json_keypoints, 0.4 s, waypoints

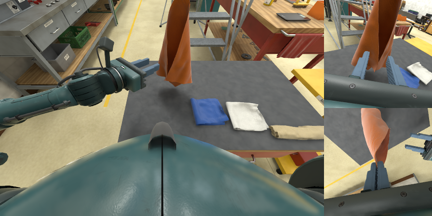R 561 -55 1211, 6 25 -97, -94 34 3, 2. L 454 38 1055, 74 -65 -18, -66 -75 -1, 36. Base. Head 0 54. Camera 102 0 1299, 58 0 -81, 0 -100 0
{"right": {"points": [553.3, -85.6, 1327.1, 571.2, -58.9, 1210.9, 550.6, -51.5, 1211.5]}, "left": {"points": [365.5, 115.8, 1077.1, 435.4, 16.6, 1055.3, 472.7, 58.9, 1055.6]}, "base": [0.0, 0.0, 0.000], "head": [0.001, 0.950]}

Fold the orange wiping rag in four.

{"right": {"points": [552.8, -85.1, 1327.5, 569.8, -58.1, 1211.3, 551.0, -51.4, 1211.9]}, "left": {"points": [365.4, 116.6, 1076.5, 435.1, 17.3, 1054.7, 472.5, 59.5, 1055.0]}, "base": [0.0, -0.2, 0.000]}
